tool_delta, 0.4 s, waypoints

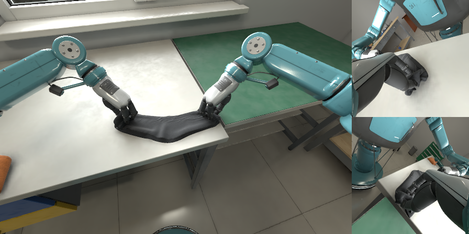R 112 377 300, -8 100 -4, -86 -9 -49, 12, tips 16 21 124, 21 46 124, 4 49 125. L -160 376 287, 8 100 -4, -91 9 42, 4, tips 15 -31 125, 21 -50 126, 4 -49 125. Base. Head 0 52. Camera 1194, 0 79 62, 100 0 0

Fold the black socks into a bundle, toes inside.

R500500503500500500488t501528492i498486493m501490496 L499464463499499491496t503472490i497517492m501510496 B500500500
